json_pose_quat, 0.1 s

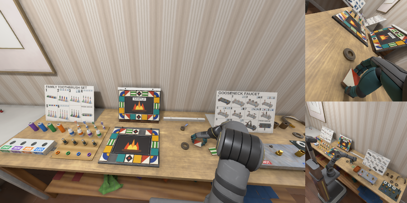R 453 -106 16, 1 2 -100, 39 92 2, 39, tips 12 14 105, 17 65 105, 3 66 105. Base. Camera 28 164 616, 83 6 -55, 7 -100 0
{"arm": {"position": [0.453, -0.106, 0.016], "rotation": [0.002, 0.200, 0.980, 0.009], "gripper": 0.039, "thumb": [0.012, 0.014, 0.105], "index": [0.017, 0.065, 0.105], "middle": [0.003, 0.066, 0.105]}, "base": [0.000, 0.000, 0.000]}

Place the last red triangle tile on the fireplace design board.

{"arm": {"position": [0.457, -0.096, 0.050], "rotation": [0.002, 0.204, 0.979, 0.009], "gripper": 0.024, "thumb": [0.014, 0.032, 0.101], "index": [0.018, 0.052, 0.103], "middle": [0.003, 0.059, 0.104]}}
